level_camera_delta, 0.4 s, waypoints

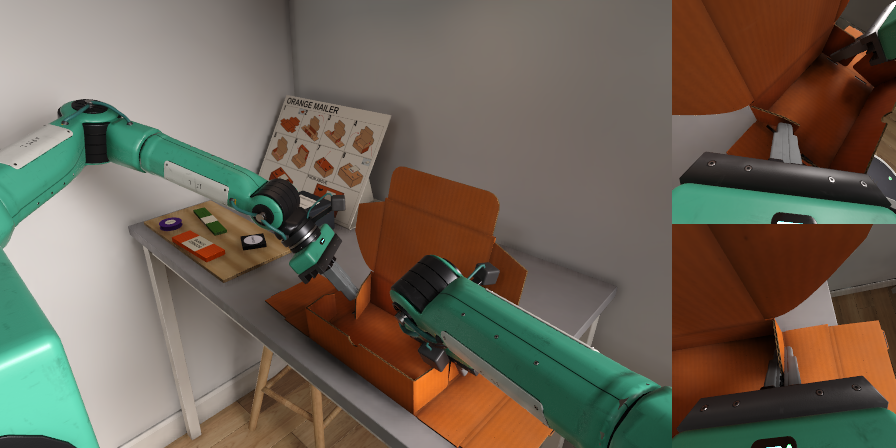R 178 503 533, 35 87 34, 69 1 -73, 2. L 16 472 686, 62 76 -17, -28 1 -96, 0. Base. Camera 525, -1 44 90, 100 2 0

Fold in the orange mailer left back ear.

R501513499500500500498 L543495491499493501501 B500500500
